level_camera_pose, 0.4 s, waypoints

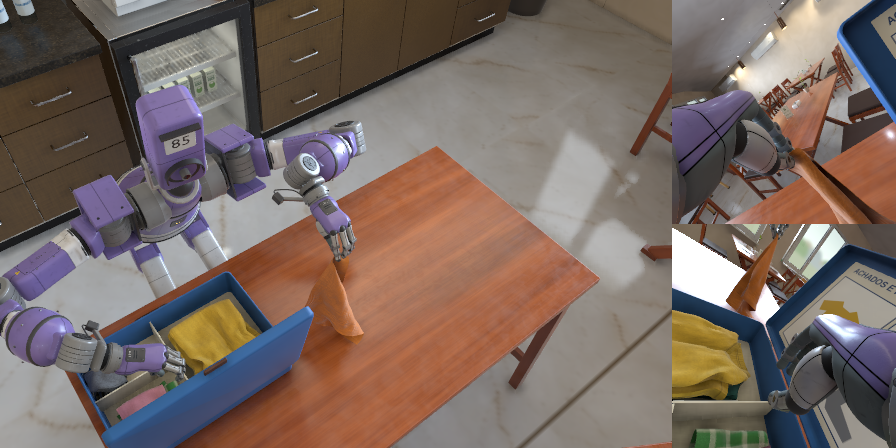R -344 1308 645, 32 95 5, 94 -32 14, 30, tips 15 24 124, 21 69 125, 4 69 126, -13 70 122. L 46 1167 880, 28 87 -40, -50 49 71, 0, tips 14 -40 125, 21 -49 125, 4 -47 126, -13 -47 122. Base. Camera 1486, 3 77 64, 100 -3 0
R414827411532595505594468514030t500500500i500500500m500500500r500500500 L512792470528587460450549571000t500500500i500500500m500500500r500500500 B500500500

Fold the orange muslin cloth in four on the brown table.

R417827412544590503590456506030m500500499 L506776470526582449461557573000t502486495i499506497m500504498r500499500
